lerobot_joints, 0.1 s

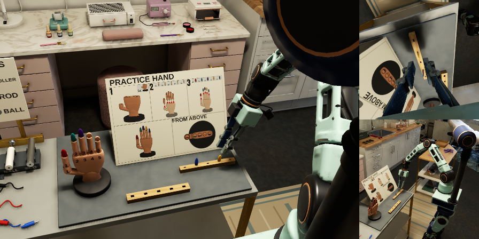R joints 27 48 17 99 10 40 -113, 525 -34 104, 0 34 -94, -100 0 0, 24. Torso joints 439. Base. Camera -247 390 901, 74 -25 -63, -28 -96 5
{"j1.pos": 27.4, "j2.pos": 48.0, "j3.pos": 17.1, "j4.pos": 98.8, "j5.pos": 10.0, "j6.pos": 40.4, "j7.pos": -113.1, "grip.pos": 17, "t1.pos": 438.7, "forward.pos": 0.0, "left.pos": 0.0, "turn_left.pos": 0.0}

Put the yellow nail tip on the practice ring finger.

{"j1.pos": 27.3, "j2.pos": 49.5, "j3.pos": 17.0, "j4.pos": 98.4, "j5.pos": 9.8, "j6.pos": 39.4, "j7.pos": -113.4, "grip.pos": 17, "t1.pos": 438.6, "forward.pos": -0.1, "left.pos": -0.1, "turn_left.pos": 0.0}
